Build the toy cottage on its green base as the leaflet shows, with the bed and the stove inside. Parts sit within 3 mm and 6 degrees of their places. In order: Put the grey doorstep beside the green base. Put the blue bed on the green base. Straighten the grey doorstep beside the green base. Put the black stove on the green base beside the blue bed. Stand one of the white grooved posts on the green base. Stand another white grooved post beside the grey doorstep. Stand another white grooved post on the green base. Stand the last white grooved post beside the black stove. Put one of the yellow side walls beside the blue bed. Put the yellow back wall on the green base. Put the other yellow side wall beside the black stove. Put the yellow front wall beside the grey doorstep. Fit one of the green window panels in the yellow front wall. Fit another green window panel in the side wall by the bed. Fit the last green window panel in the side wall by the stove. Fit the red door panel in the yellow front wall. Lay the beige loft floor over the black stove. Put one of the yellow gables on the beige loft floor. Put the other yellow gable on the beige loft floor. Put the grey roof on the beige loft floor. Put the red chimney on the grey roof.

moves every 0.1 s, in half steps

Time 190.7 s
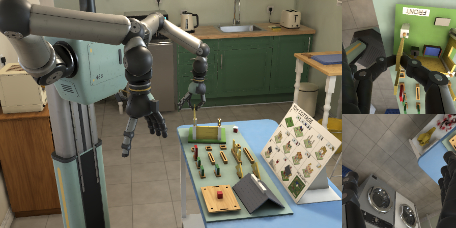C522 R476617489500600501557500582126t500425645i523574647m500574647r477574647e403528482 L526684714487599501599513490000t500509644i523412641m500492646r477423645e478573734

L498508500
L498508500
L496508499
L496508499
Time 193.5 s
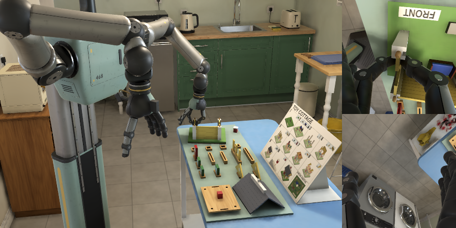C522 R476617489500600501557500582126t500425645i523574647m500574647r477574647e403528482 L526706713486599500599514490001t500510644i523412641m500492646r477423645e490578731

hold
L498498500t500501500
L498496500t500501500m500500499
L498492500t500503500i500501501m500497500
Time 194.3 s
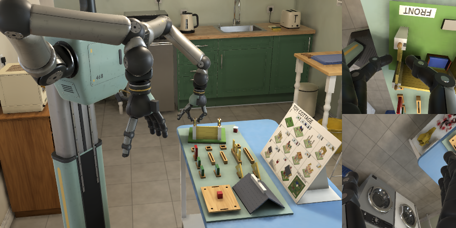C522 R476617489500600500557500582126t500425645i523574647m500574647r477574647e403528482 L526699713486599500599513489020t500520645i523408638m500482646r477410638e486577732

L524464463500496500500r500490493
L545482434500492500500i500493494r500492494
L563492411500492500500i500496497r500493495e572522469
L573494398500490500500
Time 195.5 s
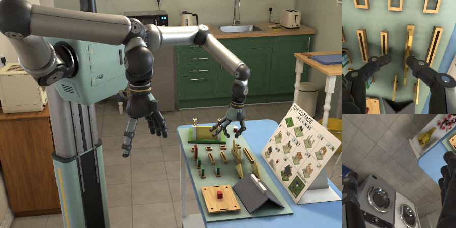C522 R476617489500600500557500582126t500425645i523574647m500574647r477574647e403528482 L568697656488599500599512509021t500520645i523397629m500481646r477401633e531584698

L525514457500496500500r500496496
L511514480
L503508496498498498500
L498502502
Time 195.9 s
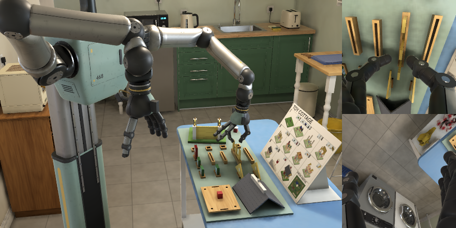C522 R476617489500600501557500582126t500425645i523574647m500574647r477574647e403528482 L572701650488599499599512511021t500520645i523397629m500481646r477401633e535585691

Lr500496496
hold
L498500498t500499500m500501500
L498514498t500496500m500504500
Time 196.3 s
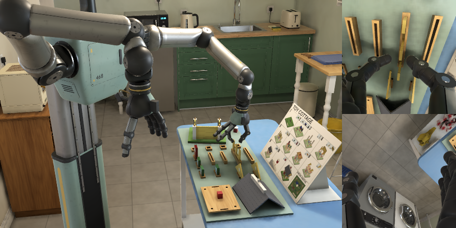C522 R476617489500600501557500582126t500425645i523574647m500574647r477574647e403528482 L572701650489599499599511511021t500520645i523397629m500481646r477402633e535586691

L498528500
L496536501t500496500m500504500
L496534501t500496500m500504500
L496522499t500496500m500504500
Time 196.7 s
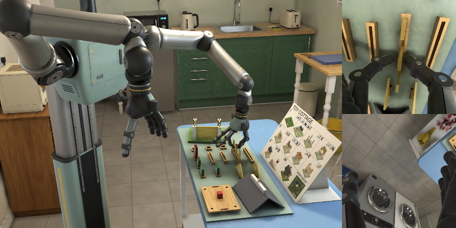C522 R476617489500600501557500582126t500425645i523574647m500574647r477574647e403528482 L572708650488599499599512511013t500516645i523397629m500485646r477402633e536589688

L498510500t500496500m500504500
Lt500496500m500504500
Lt500496500m500504500
Lt500496500m500505500
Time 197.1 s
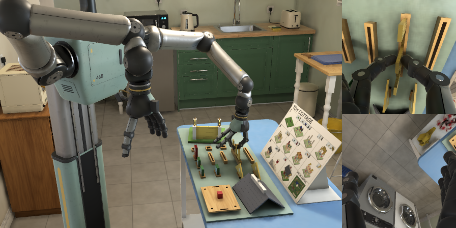C522 R476617489500600501557500582126t500425645i523574647m500574647r477574647e403528482 L572710650489599499599511511003t500511645i523397629m500490647r477402633e536590688

Lt500496500m500505500
Lt500499500m500503499
Lt500494497i500503503m500510495r500498498
Lt500490495i500506505m500516491r500501501
Lt500488494m500518490r500504503
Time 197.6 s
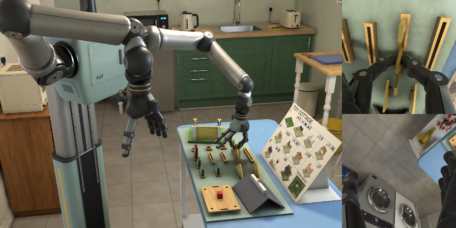C522 R476617489500600501557500582126t500425645i523574647m500574647r477574647e403528482 L572710650489599499599511511000t500510645i523401632m500492646r477404635e536590688

L498496500t500488494i500506505m500518491r500505504
L498486500i500506505r500506504
L498472500i500506505r500506504
L498456502i500507505
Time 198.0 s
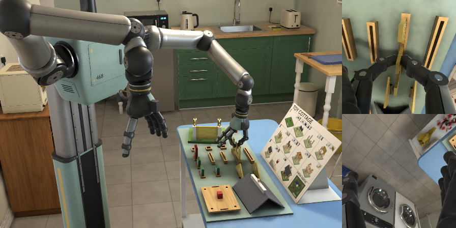C522 R476617489500600501557500582126t500425645i523574647m500574647r477574647e403528482 L572706650489599499599511511000t500510644i523407637m500493646r477410639e536589689

L497444504502504500500r500505503
L489444519500516500500
L482448538500528500500i500502501r500505503
L472450560500544502500
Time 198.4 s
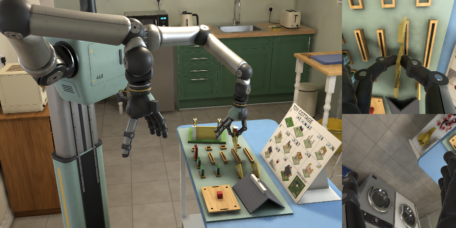C522 R476617489500600501557500582126t500425645i523574647m500574647r477574647e403528482 L570694656489599501599511496000t500510644i523412641m500493646r477415642e532584696

L466452576500558502500i500502501r500503502
L462456585500566502500i500503502
L460460587500566500500
L460464589500568500500i500503502r500500499
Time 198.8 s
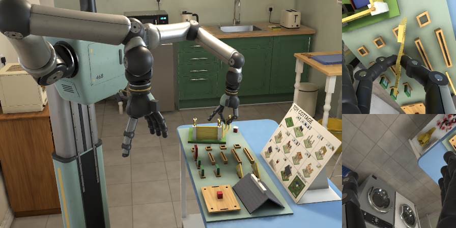C522 R476617489500600501557500582126t500425645i523574647m500574647r477574647e403528482 L562686675490599505585512449000t500510644i523415642m500493646r477417643e521580710

L460470589502570502500i500501500r500499499
L460474587502568502500r500500499
L460476589502570500500r500503501
L460480589500570500500i500503501r500504502
